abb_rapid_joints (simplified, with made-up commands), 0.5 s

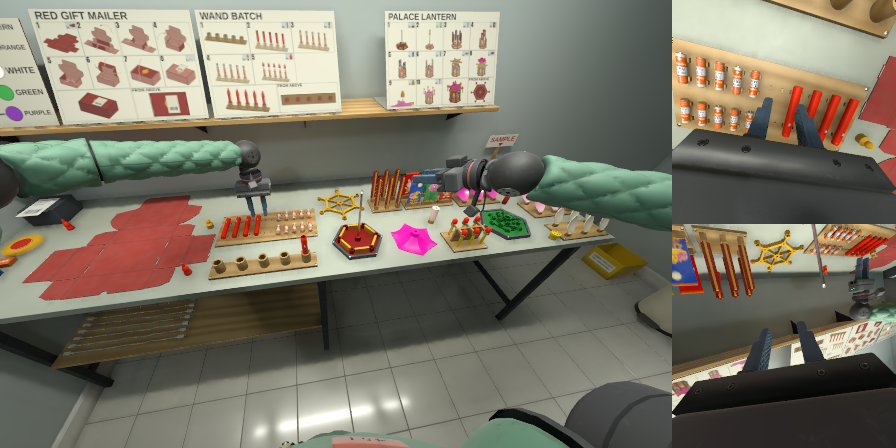R joints 126 87 -127 138 52 -29 42, 650 -330 302, 78 46 -42, -51 86 0, 36. L joints 96 36 -109 90 103 -82 52, 817 170 99, -19 1 -98, -1 100 1, 32. Torso joints 628. Base. Camera 144 -15 614, 74 -11 -67, -15 -99 0
T_ROB_R: MoveAbsJ [126.2,87.3,-127.3,137.7,52.2,-29.4,42.5], v10, fine, tool0;
T_ROB_R: g_MoveTo 36.5;
T_ROB_L: MoveAbsJ [96.3,36.1,-108.8,90.4,103.4,-81.7,51.8], v10, fine, tool0;
T_ROB_L: g_MoveTo 32.5;
Set_torso [627.7];
Set_base [0.0,0.0,0.0];

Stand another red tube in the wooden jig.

T_ROB_R: MoveAbsJ [126.1,87.4,-127.3,137.9,51.9,-29.4,42.7], v10, fine, tool0;
T_ROB_L: MoveAbsJ [91.2,30.5,-108.6,72.6,112.4,-92.1,39.5], v150, fine, tool0;
Set_torso [629.0];
Set_base [-0.1,0.0,0.0];
